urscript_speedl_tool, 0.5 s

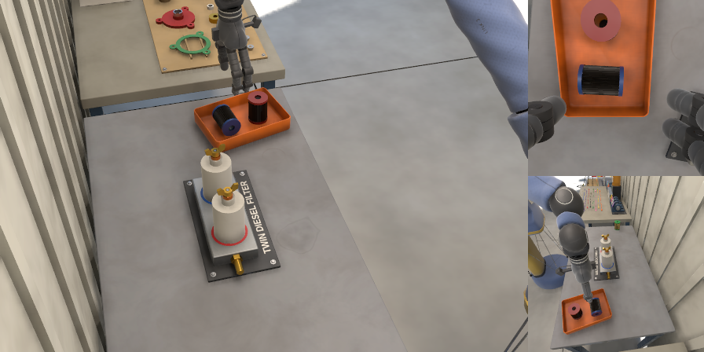R -77 990 1402, 0 100 0, 42 0 -91, 92, tips 0 -58 177, 15 56 178, -15 56 178. Base. Camera 1164, 1 70 72, 100 -1 0

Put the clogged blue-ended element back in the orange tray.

speedl(in_tool([0.006, 0.012, -0.031, 0.00, 0.00, 0.00]), a=5)
rq_move(100)
set_thumb([0.000, 0.000, 0.000])
set_index([0.000, 0.000, 0.000])
set_middle([0.000, 0.000, 0.000])
set_base([0.000, 0.000, 0.000])
